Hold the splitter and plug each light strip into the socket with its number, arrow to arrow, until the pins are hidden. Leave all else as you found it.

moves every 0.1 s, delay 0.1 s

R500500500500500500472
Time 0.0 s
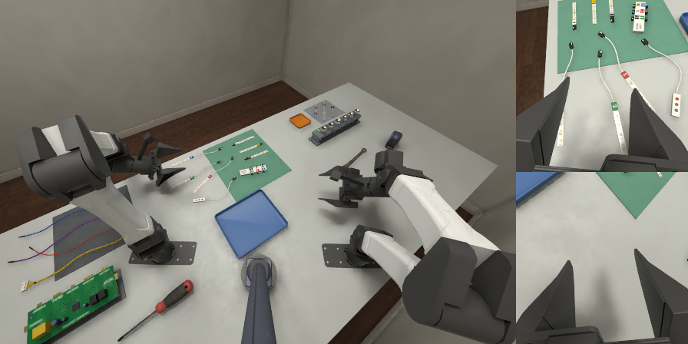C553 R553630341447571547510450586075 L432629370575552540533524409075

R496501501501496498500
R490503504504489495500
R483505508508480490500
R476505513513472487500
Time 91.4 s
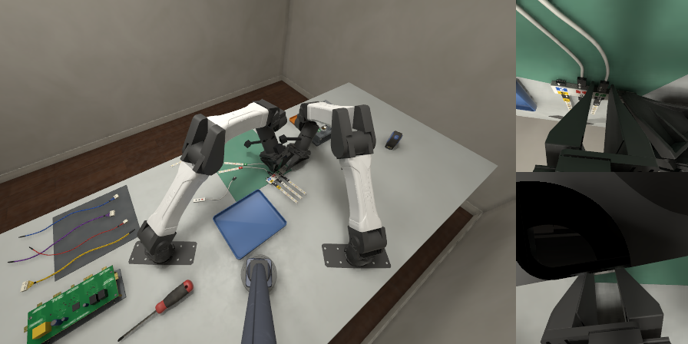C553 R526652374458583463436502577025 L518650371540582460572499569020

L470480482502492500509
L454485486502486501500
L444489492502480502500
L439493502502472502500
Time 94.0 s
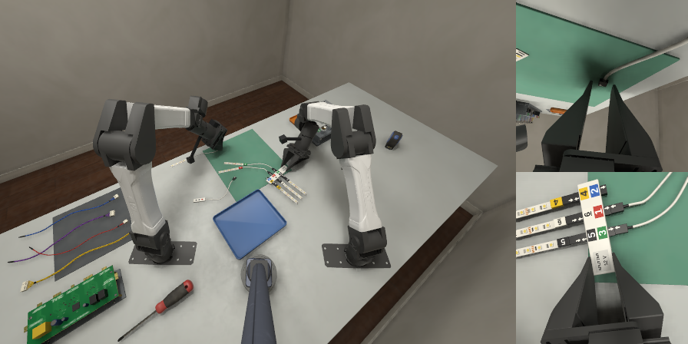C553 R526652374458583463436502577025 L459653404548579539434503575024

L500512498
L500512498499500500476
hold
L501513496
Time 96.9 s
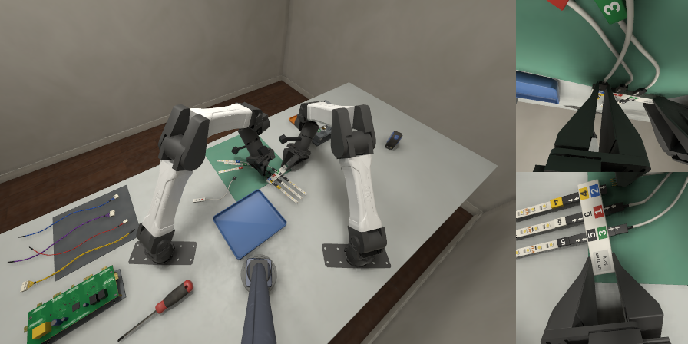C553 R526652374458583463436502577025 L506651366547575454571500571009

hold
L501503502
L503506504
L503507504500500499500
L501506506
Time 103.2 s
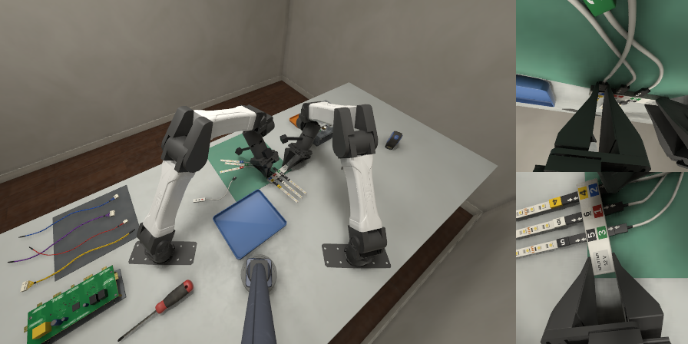C553 R527653376457583465438502579025 L509652367546577455571499570009

hold
L488510506501499505500
hold
L488508505
L489499506502499504500
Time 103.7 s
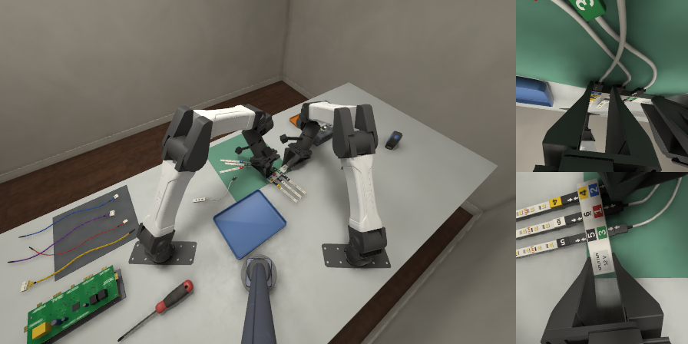C553 R527653376457583465438502579025 L509652368547577456571497571023

L491490507503499503500
L493484507
L496481507504500502500
L498482507
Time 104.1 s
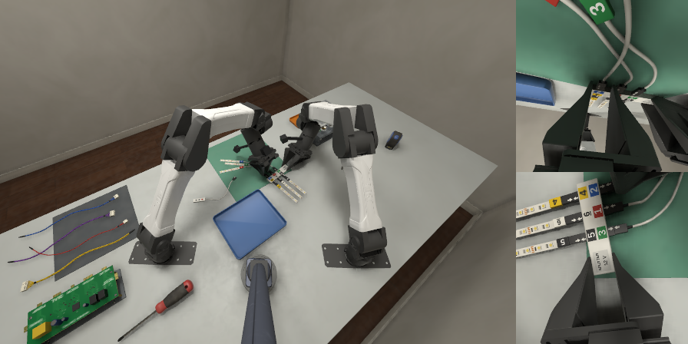C553 R527653376457583465438502579025 L507649369545578456570499571023

L499485506
L499487504
hold
hold
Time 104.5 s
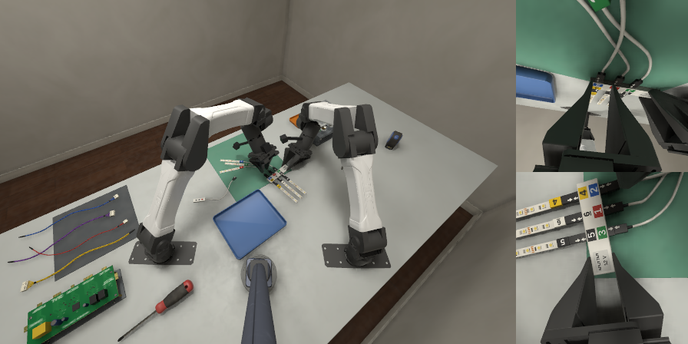C553 R527653376457583465438502579025 L507647369545579457570499571023

hold
L495492501500494503500
L489491498498486507500
L484489495495477513500
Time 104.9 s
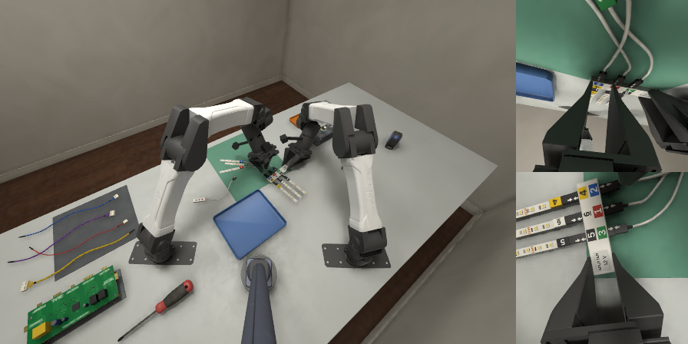C553 R527653376457583465438502579025 L506646369545580459564503577023

L481488493493470517506
L482488491491466519500
L485490488491464521500
L489495490490462521500
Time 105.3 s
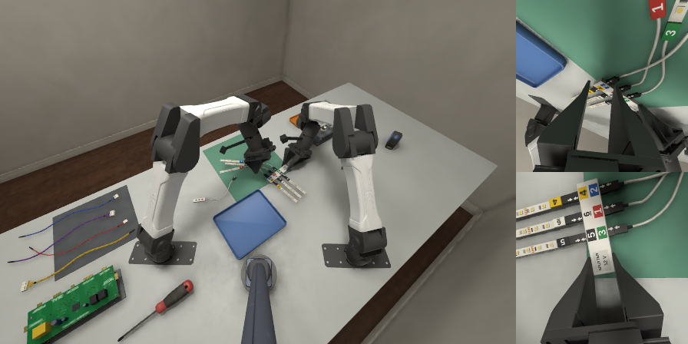C553 R527653376457583465438502579025 L499643365539586467522526594029

L493499492490461521500
L496500494490459521500
L499501497491459521500
L502504500491459519500
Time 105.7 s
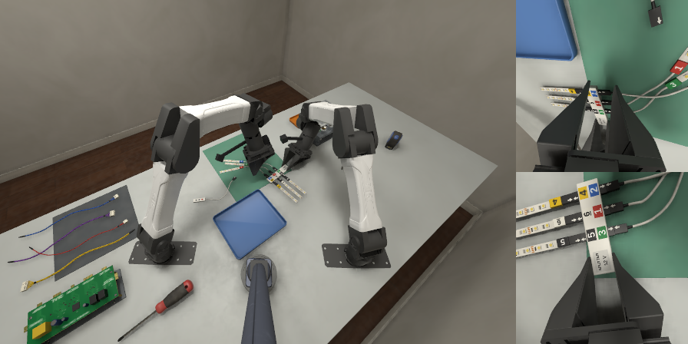C553 R527653376457583465438502579025 L497642362530592475461536585029

L504507503491458518500
L507507506491457518500
L509507510492456517500
L510507514492456516500
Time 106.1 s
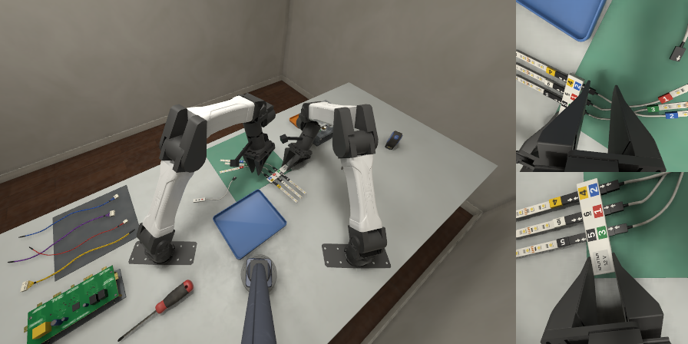C553 R527653376457583465438502579025 L500644364522595479415529543029

L511508517493458514500
L513508518494463512500
L512509516496469509500
L508512512497480506500
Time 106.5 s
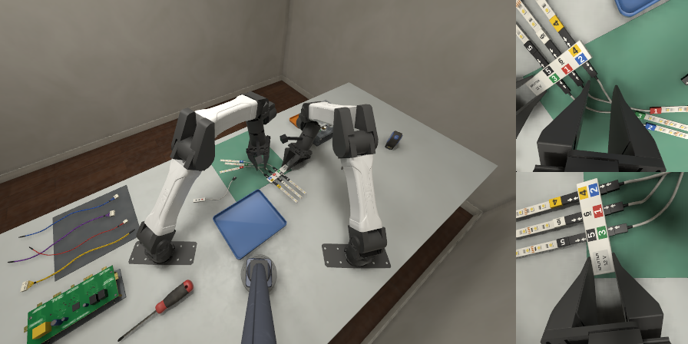C553 R527653376457583465438502579025 L505646370518597482402517494029

L503513507498489504500
L500511504499495503500
hold
hold
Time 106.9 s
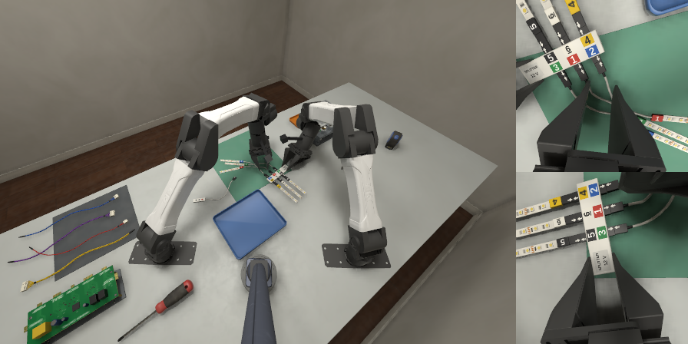C553 R527653376457583465438502579025 L506648372517597482402514485029

L498505502499499501500
hold
hold
L494495497501500500500
L488486491
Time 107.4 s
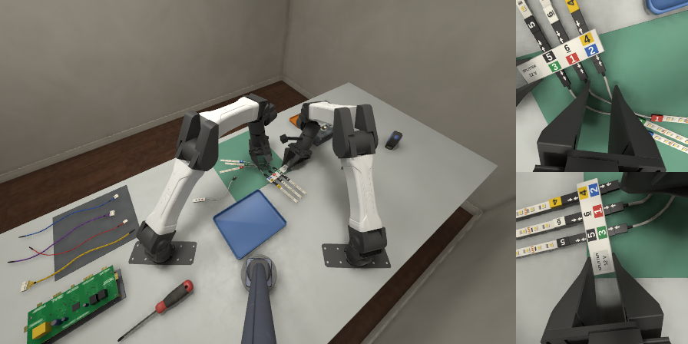C553 R527653376457583465438502579025 L506648372516597481402514484029

L478477482501500500500
L472470478
L469466472
L469467468
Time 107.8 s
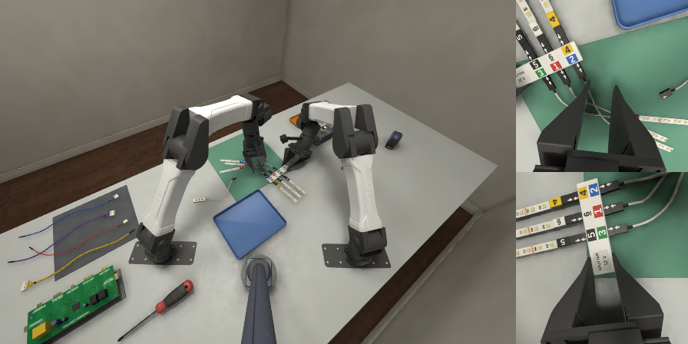C553 R527653376457583465438502579025 L497641364516597481402513484029

L472472470
L475478475
L482486484
L487491490
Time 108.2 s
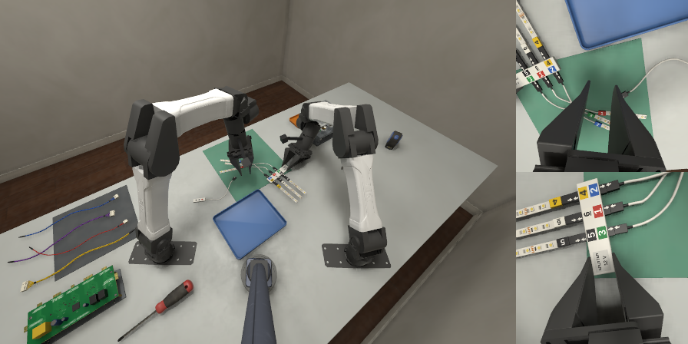C553 R527653376457583465438502579025 L488631353517597482402514484029

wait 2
L497497499
hold
R503501500
R501497500501500499500
R500493499501501500516
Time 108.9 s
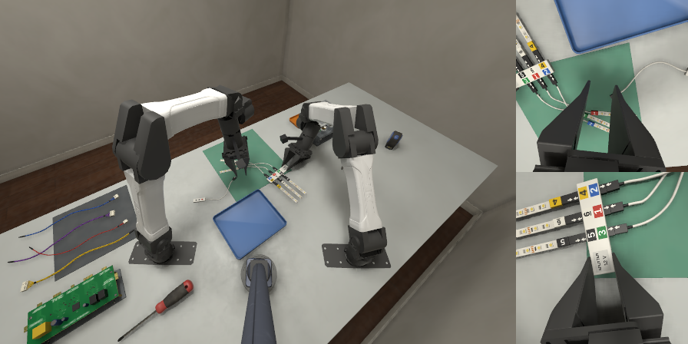C553 R527653375457583465438502579025 L486630352517597482402514484029

R500492499
hold
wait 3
R500493501
R503485503502501501500
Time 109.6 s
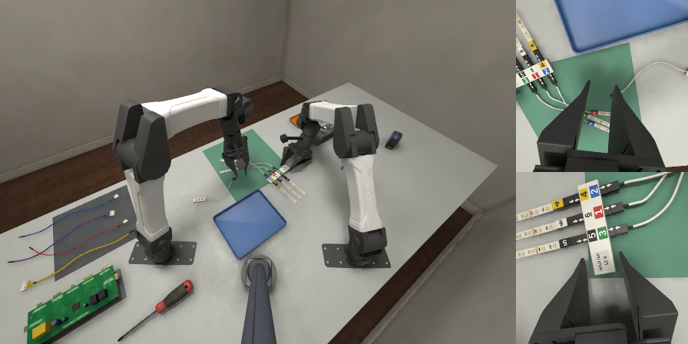C553 R527652375457583465439502579041 L486630352517597482402514484029

R505475503503500501500
R509469493
R514468479503500500500
R520471465
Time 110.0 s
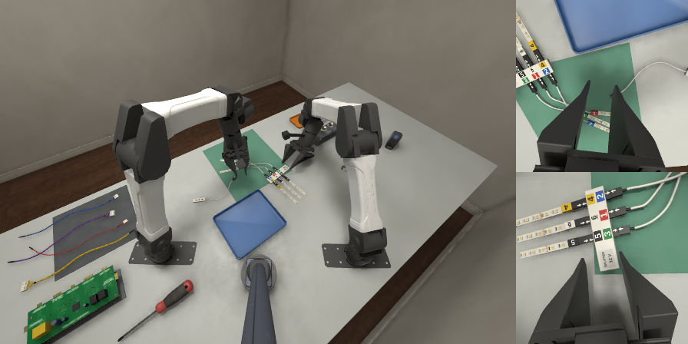C553 R529646374457583466438501579041 L486630352517597482402514484029

R523476459
R521480460
R517484465
R513487473
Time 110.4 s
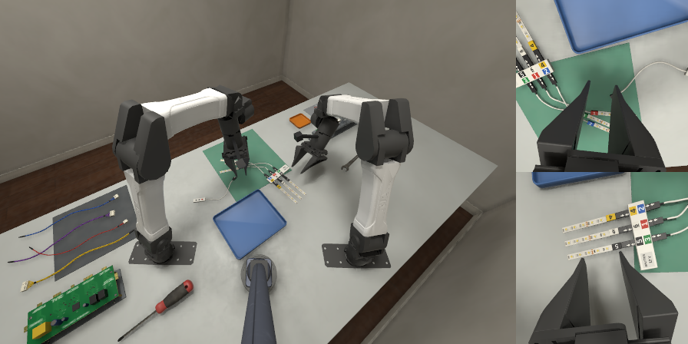C553 R537635358457584466439500579041 L486630352517597482402514484029

R510491481
R506494490
hold
hold
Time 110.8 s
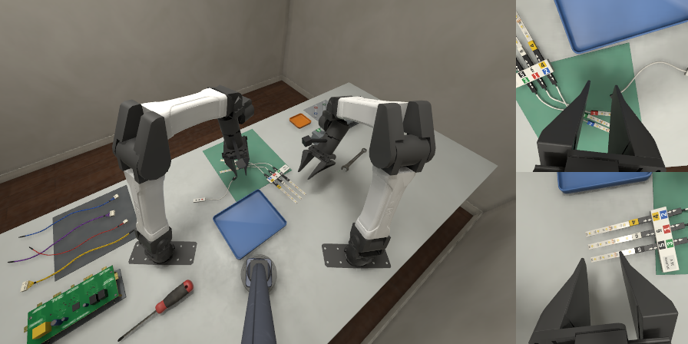C553 R540632352457584467439500579041 L486630352517597482402514484029

hold
hold
hold
hold
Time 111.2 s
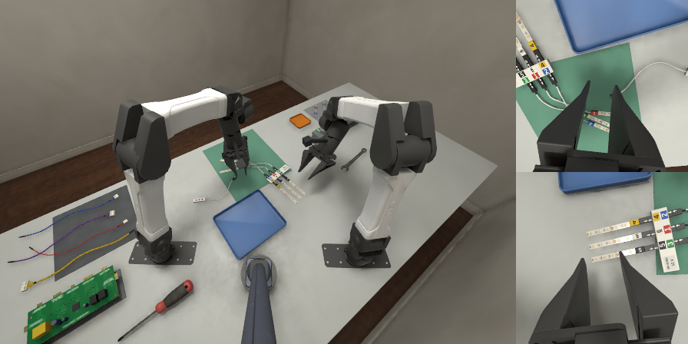C553 R540632352457584467439500579041 L486630352517597482402514484029

hold
hold
L497497499
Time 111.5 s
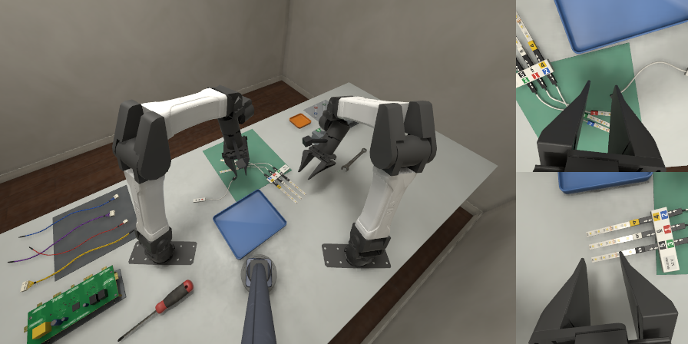C553 R540632352457584467439500579041 L486630352517597482402514484029

done
